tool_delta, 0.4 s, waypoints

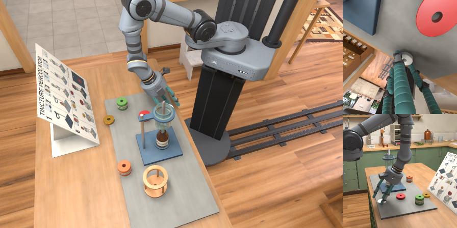R 45 844 716, 49 87 1, -87 49 -1, 57. Camera 1723, 4 78 62, 100 -6 0

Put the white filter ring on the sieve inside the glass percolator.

R511433379500500500497
